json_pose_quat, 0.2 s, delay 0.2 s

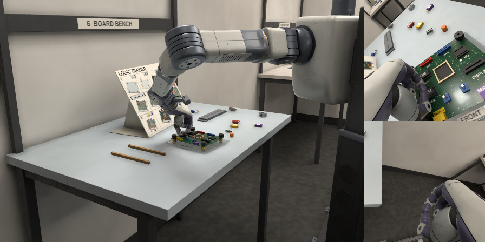R 471 -310 163, 0 0 -100, 100 0 0, 0, tips 17 39 105, 19 53 107, 7 45 63, -10 43 56, -22 42 51. L 351 429 26, 0 -5 -100, -47 88 -5, 0, tips 17 -40 106, 19 -50 107, 6 -44 64, -10 -41 57, -21 -41 52. Base. Camera -799 939 433, 88 -38 -27, -40 -92 0
{"right": {"position": [0.471, -0.310, 0.163], "rotation": [0.001, -0.707, -0.707, -0.002], "gripper": 0.000, "thumb": [0.017, 0.039, 0.105], "index": [0.019, 0.053, 0.107], "middle": [0.007, 0.045, 0.063], "ring": [-0.010, 0.043, 0.056], "little": [-0.022, 0.042, 0.051]}, "left": {"position": [0.351, 0.429, 0.026], "rotation": [0.004, 0.241, -0.970, 0.026], "gripper": 0.000, "thumb": [0.017, -0.040, 0.106], "index": [0.019, -0.050, 0.107], "middle": [0.006, -0.044, 0.064], "ring": [-0.010, -0.041, 0.057], "little": [-0.021, -0.041, 0.052]}, "base": [0.000, 0.000, 0.000]}

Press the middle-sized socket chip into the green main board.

{"right": {"position": [0.472, -0.310, 0.163], "thumb": [0.019, 0.052, 0.097], "index": [0.022, 0.041, 0.099], "middle": [0.007, 0.044, 0.066], "ring": [-0.010, 0.042, 0.059], "little": [-0.021, 0.041, 0.053]}, "left": {"position": [0.350, 0.429, 0.034], "rotation": [0.006, 0.241, -0.970, 0.026], "thumb": [0.020, -0.055, 0.097], "index": [0.023, -0.037, 0.098], "middle": [0.006, -0.045, 0.063], "ring": [-0.011, -0.042, 0.056], "little": [-0.021, -0.042, 0.051]}}
